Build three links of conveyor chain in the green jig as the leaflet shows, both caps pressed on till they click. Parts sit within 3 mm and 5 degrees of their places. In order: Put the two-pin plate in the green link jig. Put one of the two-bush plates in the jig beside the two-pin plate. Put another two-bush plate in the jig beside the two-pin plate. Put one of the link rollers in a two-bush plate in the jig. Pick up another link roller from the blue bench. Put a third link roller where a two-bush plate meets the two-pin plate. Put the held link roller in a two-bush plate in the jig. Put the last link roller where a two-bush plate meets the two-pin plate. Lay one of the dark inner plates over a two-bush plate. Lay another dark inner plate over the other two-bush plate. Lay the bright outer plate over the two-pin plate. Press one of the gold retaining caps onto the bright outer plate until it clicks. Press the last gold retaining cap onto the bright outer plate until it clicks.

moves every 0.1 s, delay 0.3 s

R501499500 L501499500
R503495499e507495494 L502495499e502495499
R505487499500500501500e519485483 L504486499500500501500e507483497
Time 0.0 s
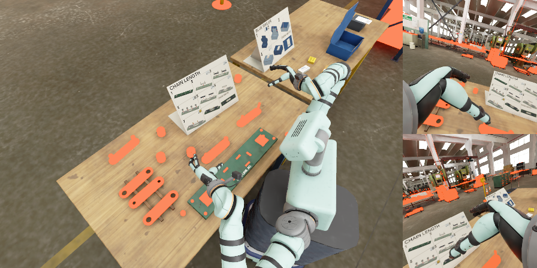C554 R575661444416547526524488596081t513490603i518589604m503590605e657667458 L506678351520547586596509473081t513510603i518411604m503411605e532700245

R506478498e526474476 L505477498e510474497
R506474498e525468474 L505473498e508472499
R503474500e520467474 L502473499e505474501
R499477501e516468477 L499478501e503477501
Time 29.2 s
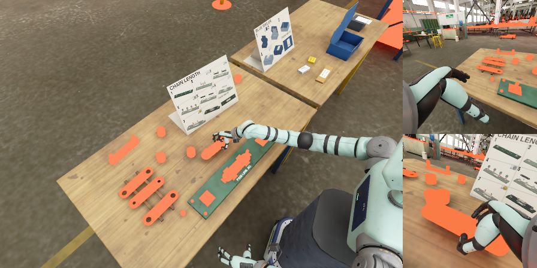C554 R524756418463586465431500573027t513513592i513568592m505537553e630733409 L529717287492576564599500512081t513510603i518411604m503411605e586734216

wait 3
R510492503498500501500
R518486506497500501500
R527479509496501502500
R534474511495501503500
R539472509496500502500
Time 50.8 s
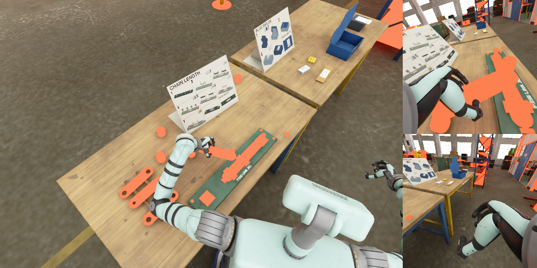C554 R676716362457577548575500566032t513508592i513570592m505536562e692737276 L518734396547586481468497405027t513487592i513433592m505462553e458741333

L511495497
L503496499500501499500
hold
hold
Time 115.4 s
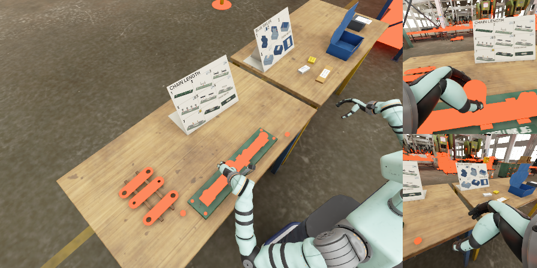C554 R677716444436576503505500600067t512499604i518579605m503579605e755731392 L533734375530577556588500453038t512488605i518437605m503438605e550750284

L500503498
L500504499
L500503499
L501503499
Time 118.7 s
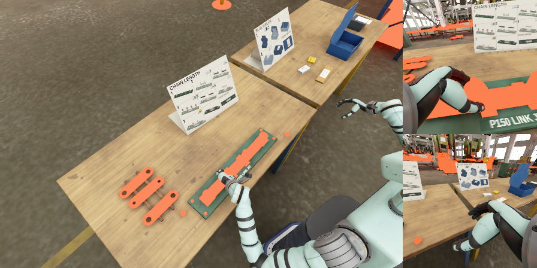C554 R678716444436576503505500600067t512499604i518579605m503579605e755731392 L533753374530578556588500453047t512492605i518433605m504433606e560759278

Lt501503501i499497500m499495500
hold
L501497499t500499500
L501488499
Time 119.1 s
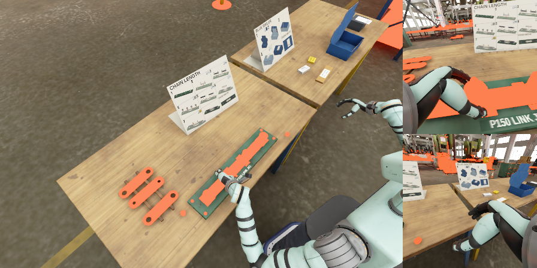C554 R678716444436576503505500600067t512499604i518579605m503579605e755731392 L533753374530578555588500453068t513501604i518420605m504421605e560759278

L500478499e491494508
L500469499e486490511
L499464498e482484511
L492469495498501501500e481482507
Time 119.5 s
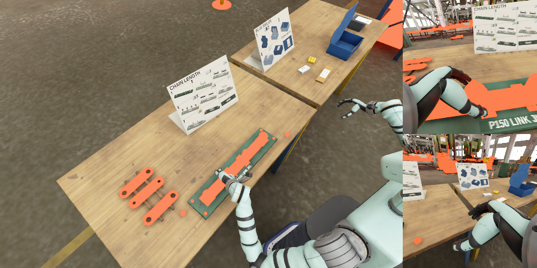C554 R678716444436576503505500600067t512499604i518579605m503579605e755731392 L533748374530578556588500453067t513500604i517421606m503421605e558757280

L483478491496502502500
L471489486494503504500
L460498481492503506500
L455502478491504507500
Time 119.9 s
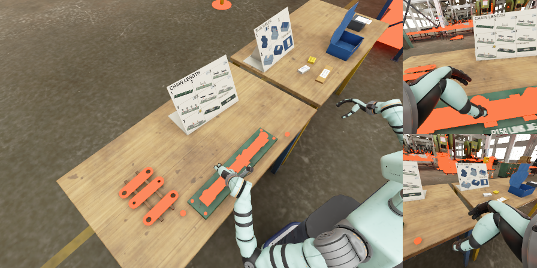C554 R678716444435576503505500600067t512499604i518579605m503579605e755731392 L529736372529580553587500451067t513500604i517421606m503421605e550750282

L454503477491504507500e489486495
L453503478490504507500e490486499
L453503478490504508500e490484500
L454502478490504508500e490484501
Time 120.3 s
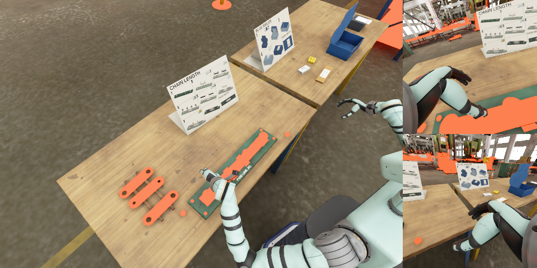C554 R677716444436576503505500600067t512499604i518579605m503579605e755731392 L509737363524588540584501446067t513500604i517421606m503421605e544743278

L454503477490503508500e490483504
L454503478490503508500e490483506
L454503478490504508500e490482508
L454504478490504508500e490480511
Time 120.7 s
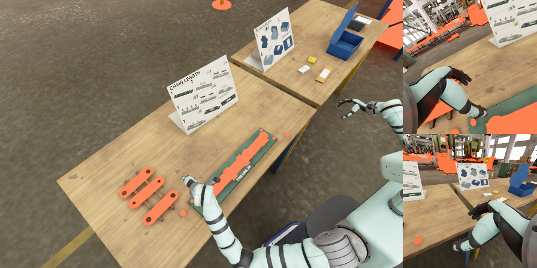C554 R678716444436576503505500600067t512499604i518579605m503579605e755731392 L491739355518595526581501441067t513500604i517421606m503421605e540737278

L455504478490503508500e490478512
L457507479490503508500e492479514
L462511481491503507500
L475514488494502505500
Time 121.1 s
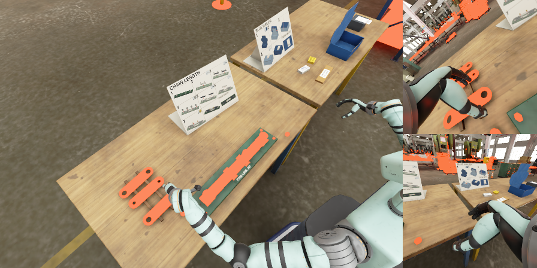C554 R677716444436576503505500600067t512499604i518579605m503579605e755731392 L469741345509599511576501436067t513500604i517421606m503421605e536729281

L488515494497501504500
L497510497
hold
hold
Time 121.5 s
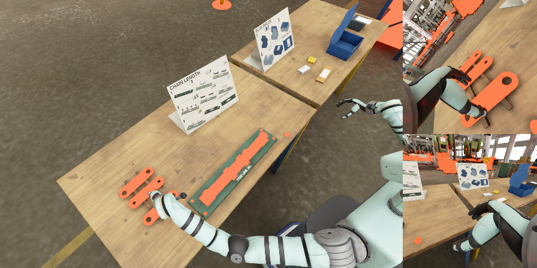C554 R677716444436576503505500600067t512499604i518579605m503579605e755731392 L455748338501600501573500432067t513500604i517421606m503421605e533721287

L501498500
hold
L501500500t500497500i500502500m500503500
L501507500500499500500t500495501i500501500m500501500
L501514500t500487501i500507501m500504500
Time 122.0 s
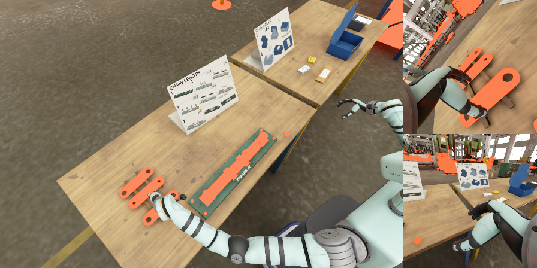C554 R677716444436576503505500600067t512499604i518579605m503579605e755731392 L455749338500600500574500432067t513500604i517421606m503421605e533721287

L501520500t500497500i500501500m500501500
L501522500t500493500i500505500m500503500
L501518499t500506499i500498499m500499500
L502513499m500499500
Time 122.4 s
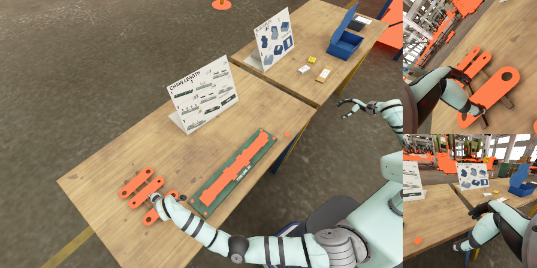C554 R677716444436576503505500600067t512499604i518579605m503579605e755731392 L454754338500600500574500433056t513493605i517425606m503424605e534724287

L502505500
L501500500
hold
hold
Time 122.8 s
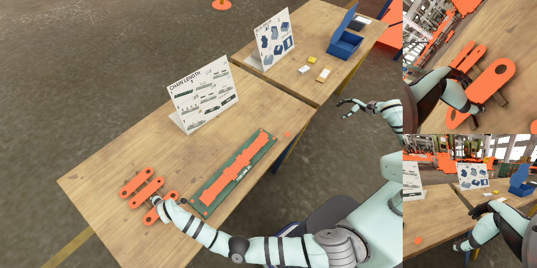C554 R677716444436576503505500600067t512499604i518579605m503579605e755731392 L455762338500600500574500433060t513496604i517424605m503424605e535726287

Lt500496500i500504500m500503500
Lt500493500i500506500m500505500
Li500506500m500505500
Lt500494500i500506500m500505500
Lt500495500i500505500m500505500
Lt500500501i500505500m500505500
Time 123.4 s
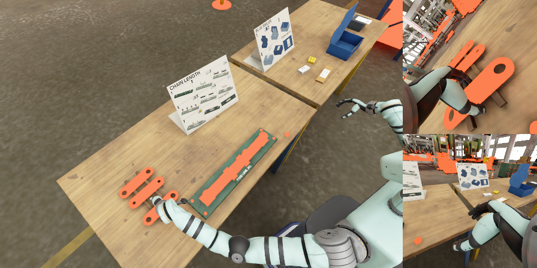C554 R677716444436576503505500600067t512499604i518579605m503579605e755731392 L455762338500600500574500433053t513493604i517428605m503427605e535726288

L501498499t500501500i501500500m500505500
Lt500499500m500500499
Lt501484498i500509499m500504499
Lt502470494i499519497m500509498
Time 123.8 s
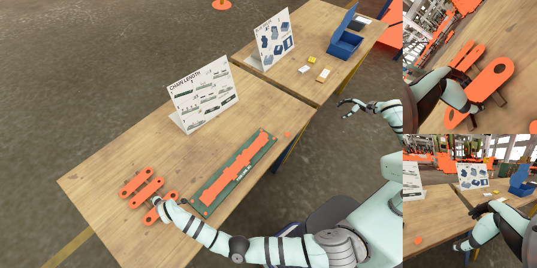C554 R677716444436576503505500600067t512499604i518579605m503579605e755731392 L455762338500600500574500433047t513492605i517432605m503432606e535726288

Lt503461488i499525494m500513497
L501496500t503463488
L501495500t503462487i499526493m501514496
L501492499
L501488499
L502485499
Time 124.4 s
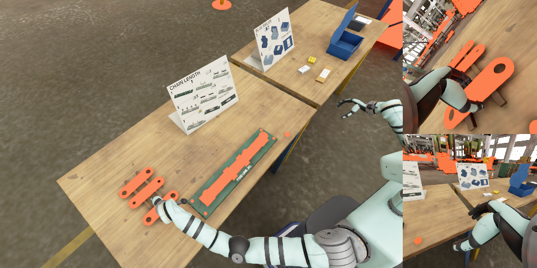C554 R677716444436576503505500600067t512499604i518579605m503579605e755731392 L455762338500600500574500433043t513489604i518434605m503433605e535726287

L502483499
L502482500
L502483500
L501488499
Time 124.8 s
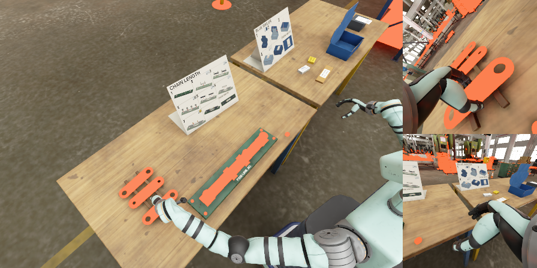C554 R677716444436576503505500600067t512499604i518579605m503579605e756731392 L454758338500600500574500433042t513488605i517434605m504433605e534725287

hold
hold
hold
hold
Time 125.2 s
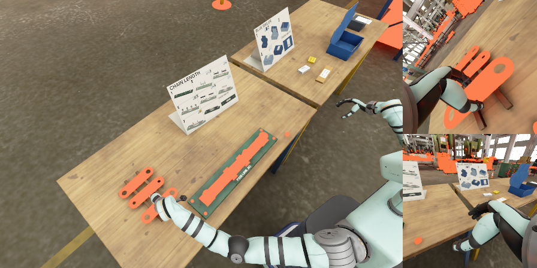C554 R677716444436576503505500600067t512499604i518579605m503579605e755731392 L454753338500600500574500433042t513488605i517434605m504433605e534723287

hold
L503496500
hold
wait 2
L505488501
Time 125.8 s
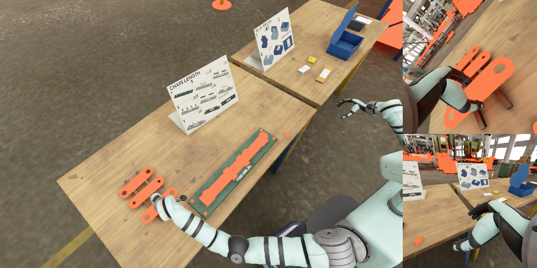C554 R677716444436576503505500600067t512499604i518579605m503579605e756731392 L455753338500600500574500433042t513488605i517434605m504433605e534723287

L510480504499502500500
L523479510499505500500
L535483517500507500500
L543485522501507500500
L547486524501507499500
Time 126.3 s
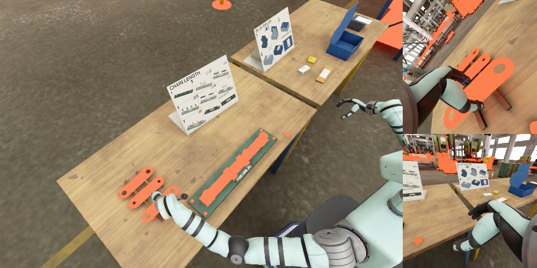C554 R677716444436576503505500600067t512499604i518579605m503579605e756731392 L458748340500600499573500431042t513488605i517434605m504433605e534724285

L548486525500506499500
L547486526500505499500
L547486526500504499500
L547487526e503506512
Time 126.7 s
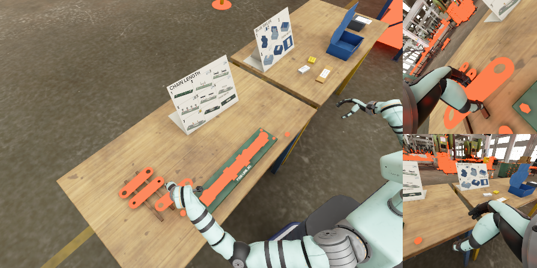C554 R677716444436576503505500600067t512499604i518579605m503579605e756731392 L476743350500600500565500424042t513488605i517434605m504433605e536730283

L547487527
L546487528500499499500
L546488528500498499500
L546488529501498499500e503499525
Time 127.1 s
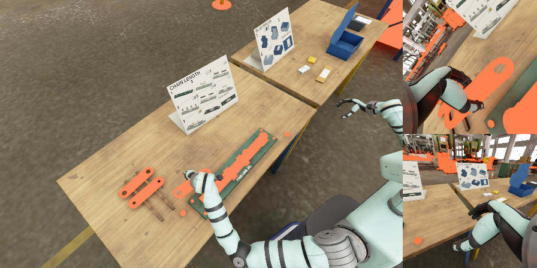C554 R677716444436576503505500600067t512499604i518579605m503579605e756731392 L496739361500600500562500422042t513488605i517434605m504433605e537732286

L545489530501497499500e505499530
L544490530500497499500e505497532
L544492530500497500500e506495534
L544493531500496500500e509495535
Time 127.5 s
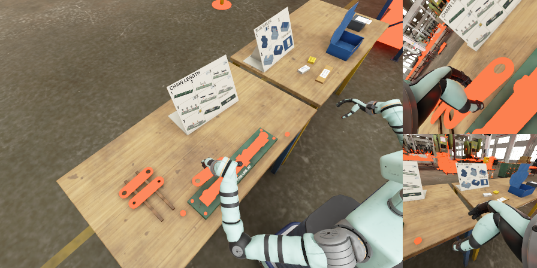C554 R677716444436576503505500600067t512499604i518579605m503579605e756731392 L514735372500600500564500423042t513488605i517434605m504433605e538732293

L544493531500496499500e512495537
L543494531501497499500
L543496531501498500500
L542497531501498500500i500526493m499514497
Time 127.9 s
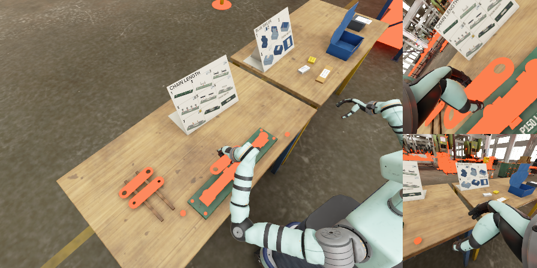C554 R677716444436576503505500600067t512499604i518579605m503579605e756731392 L533733386500600500569500427042t513488605i517434605m504433605e541730308

L542498532
L541499532500499499500
L539502530
L535507526
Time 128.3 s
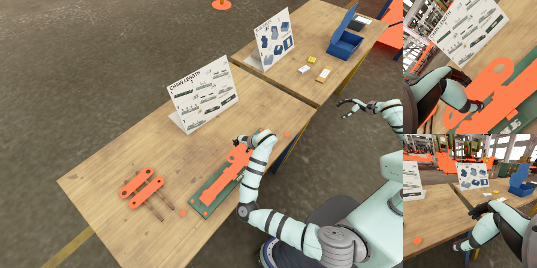C554 R678716444436576503505500600067t512499604i518579605m503579605e756731392 L552732401500600500572500430042t513488605i518434605m503433605e548727324

L523512516501500500500
L511514506
L503508500
hold
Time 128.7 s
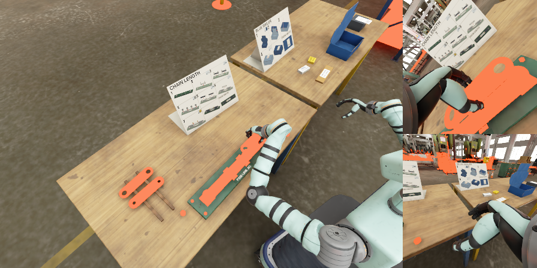C554 R678717444436576503505500600067t512499604i518579605m503579605e756731392 L571735416501600499573499431042t513488605i518434605m502433605e561725338

hold
hold
hold
hold
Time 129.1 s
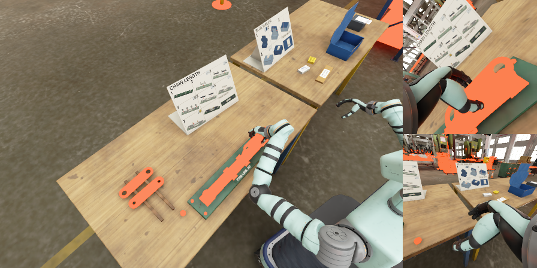C554 R678716444436576503505500600067t512499604i518579605m503579605e756731392 L572739417501600500573499431042t513488605i518434605m502433606e561726338

L499498498
L498498497
hold
hold
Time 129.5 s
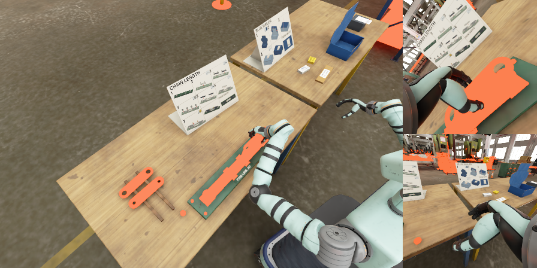C554 R678716444435576503505500600067t512499604i518579605m503579605e756731392 L572739417501600500573499431042t513488605i518434605m502433606e561726338

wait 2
L500498498500500501500
L500503498
L500507498
L500509498
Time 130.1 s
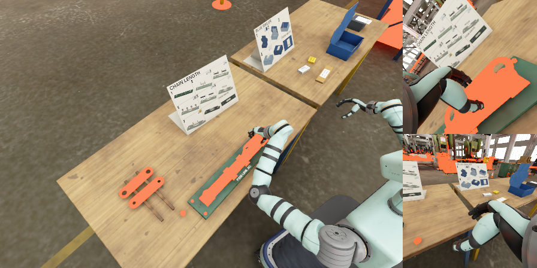C554 R678716444435576503505500600067t512499604i518579605m503579605e756731392 L572739417501600500573499431042t513488605i518434605m502433606e561726338

L500508498
L500504498
hold
hold
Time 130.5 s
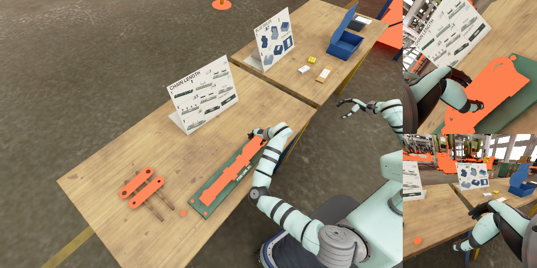C554 R678716444435576503505500600067t512499604i518579605m503579605e756731392 L572744417500600500573500431042t513488605i518434605m502433606e561729337

hold
L500497498499500500500t502462487m501514496
L500498498
L500500499
L500502499
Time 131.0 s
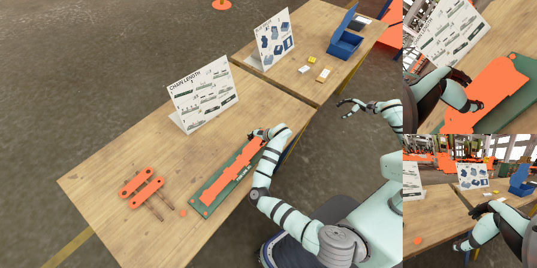C554 R678716444435576503505500600067t512499604i518579605m503579605e756731392 L572745416500600499573499431042t513488605i518434605m502433605e561729337

L500503498
L501503498
L500501498
L500498498
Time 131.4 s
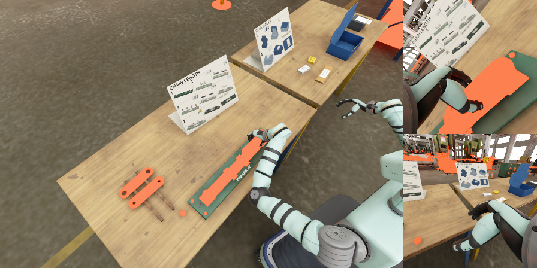C554 R678716444435576503505500600067t512499604i518579605m503579605e756731392 L572746417500600499573499431042t512488604i518434605m503433605e561729336

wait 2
L500498498t501480496i499513498m500507499
Lt500501500i500501500m500501500
Li500499500m500499500
Lt500501500i500498500m500498500
Lt500501500i500498500m500498500
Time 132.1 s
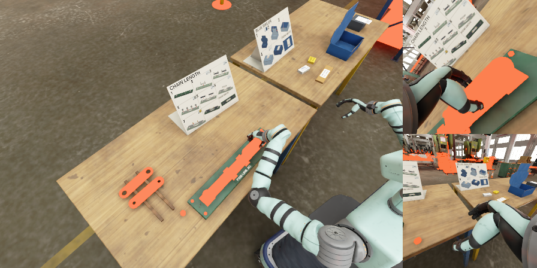C554 R678716444435576503505500600067t512499604i518579605m503579605e756731392 L572748417500600499573499431043t512489605i518433605m503433606e561730336

Lt500502500i500498500m500497500
Lt500508500i500493500m500493500
Li500491500m500491500
Lt500505500i500494500m501495500
Li500499500
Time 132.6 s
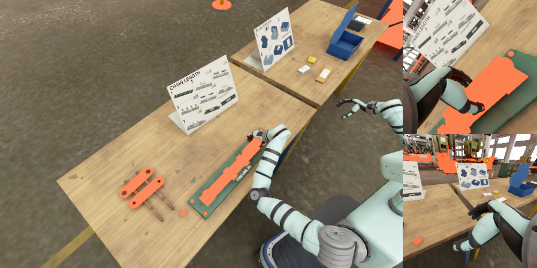C554 R678716444435576503505500600067t512499604i518579605m503579605e756731392 L572748416500600499573499431049t512492605i518430605m503430606e561730336

L500493498
L500483498t500499500
L499475497
L496470496
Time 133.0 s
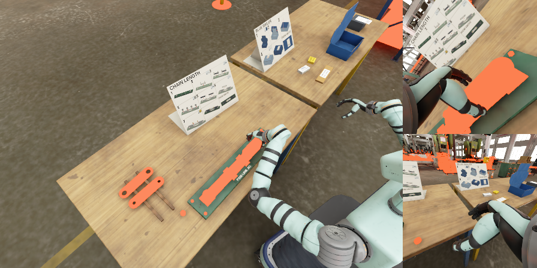C554 R678716444435576503505500600067t512499604i518579605m503579605e756731392 L572748417500600499573499431064t512499605i518423605m504423606e561730336

L487475490
L476487480
L466497473500499500500
L459501470
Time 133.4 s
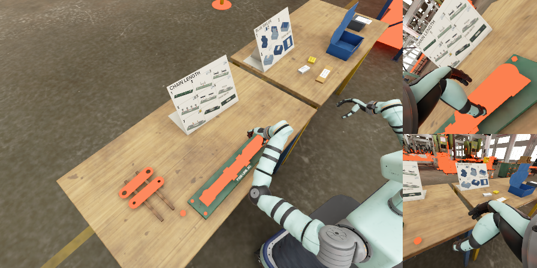C554 R678716444435576503505500600067t512499604i518579605m503579605e756731392 L571738416500600499573499431063t512498605i518424605m504423606e561726338

L456503469
L455503470500499500500
L455502472
L454502473500499500500
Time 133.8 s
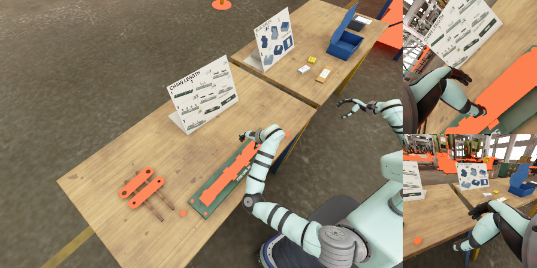C554 R678716444435576503505500600067t512499604i518579605m503579605e756731392 L557736406500600499573499432062t512498605i518424605m504423606e552728328

L453503475
L452503477500499500500
L450503480
L449503482
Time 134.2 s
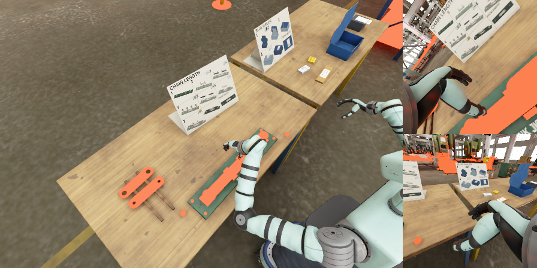C554 R678716444435576503505500600067t512499604i518579605m503579605e756731392 L537738394500600500574499432062t512498605i518424605m504423606e543729313

L449502485500499501500
L449502489
L449502491
L448502492501499501500
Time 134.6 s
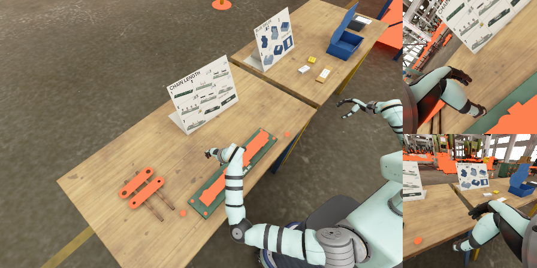C554 R678716444435576503505500600067t512499604i518579605m503579605e756731392 L512740385501600499574499433062t512498605i518424605m504423606e537727302

L449504493501498501500
L453508494
L464512495
L481515497
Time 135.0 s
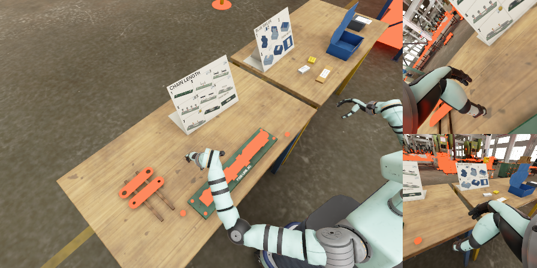C554 R678716444436576503505500600067t512499604i518579605m503579605e756731392 L488741381501600500575499434062t512498605i518424606m504423606e536721303

L493513499
hold
hold
hold
